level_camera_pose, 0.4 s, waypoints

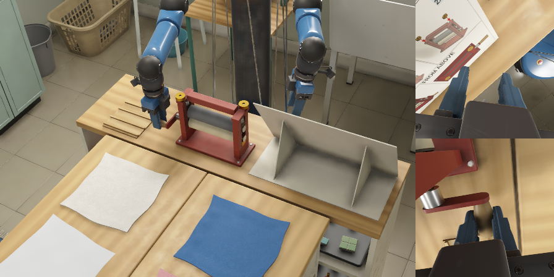R -248 1261 1425, 2 100 -2, -50 -1 -86, 23. L 194 1200 1392, -21 98 -2, -10 0 99, 43. Base. Camera 1342, -5 69 73, 100 7 0
R438815606502600498450499414023 L549800598479598498490500599043 B500500500

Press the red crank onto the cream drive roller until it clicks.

R440815605502600498449499414014
